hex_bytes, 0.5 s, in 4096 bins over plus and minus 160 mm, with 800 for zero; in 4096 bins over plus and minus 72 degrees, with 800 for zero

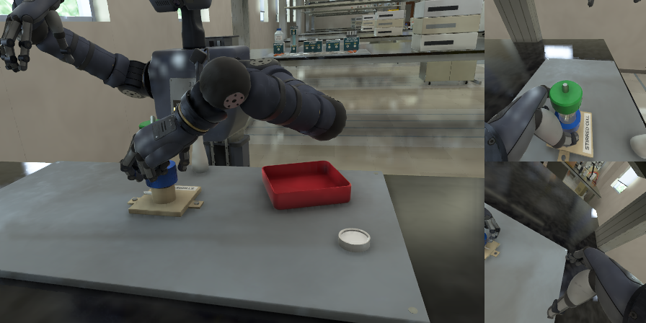R -397 40 754, 0 100 0, -39 0 -92, 96, tips 15 -12 123, 21 106 124, 4 106 125, -13 107 122, -28 104 102. L -161 229 606, -14 84 52, 96 0 27, 61, tips 15 -9 124, 23 -85 126, 7 -85 126, -10 -40 65, -21 -39 59. Camera 301, -2 35 94, 100 6 0

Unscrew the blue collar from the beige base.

8017FF8008008008000008008008008008008008008008008008008008008008008077EE8086827FFA5F89980476C7EE7F985E7FA7F98707E78008007FF800800800
